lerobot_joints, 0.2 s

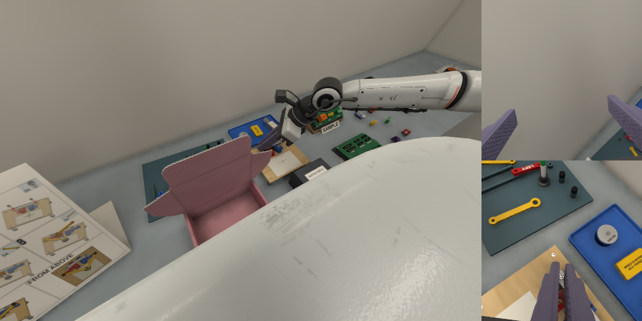R joints 100 86 -117 123 -95 45 -7, 423 -296 70, 36 35 -87, 69 -72 0, 8. L joints 35 73 28 121 -73 78 -1, 406 295 513, 77 -58 -28, -63 -77 -13, 128. Torso joints 390. Base. Head -30 54. Camera 133 -37 509, 50 -30 -81, -51 -86 0
{"right_j1.pos": 100.4, "right_j2.pos": 86.0, "right_j3.pos": -117.5, "right_j4.pos": 123.3, "right_j5.pos": -95.1, "right_j6.pos": 45.5, "right_j7.pos": -7.3, "right_grip.pos": 6, "left_j1.pos": 35.4, "left_j2.pos": 73.1, "left_j3.pos": 28.5, "left_j4.pos": 121.4, "left_j5.pos": -72.6, "left_j6.pos": 78.3, "left_j7.pos": -0.5, "left_grip.pos": 100, "t1.pos": 390.2, "forward.pos": 0.0, "left.pos": 0.0, "turn_left.pos": 0.0, "pan.pos": -30.4, "tilt.pos": 54.2}

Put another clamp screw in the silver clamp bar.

{"right_j1.pos": 100.4, "right_j2.pos": 86.0, "right_j3.pos": -117.5, "right_j4.pos": 123.3, "right_j5.pos": -95.1, "right_j6.pos": 45.5, "right_j7.pos": -7.3, "right_grip.pos": 18, "left_j1.pos": 35.4, "left_j2.pos": 73.1, "left_j3.pos": 28.5, "left_j4.pos": 121.4, "left_j5.pos": -72.6, "left_j6.pos": 78.3, "left_j7.pos": -0.5, "left_grip.pos": 100, "t1.pos": 390.2, "forward.pos": -0.2, "left.pos": 0.0, "turn_left.pos": 0.0, "pan.pos": -30.4, "tilt.pos": 54.2}
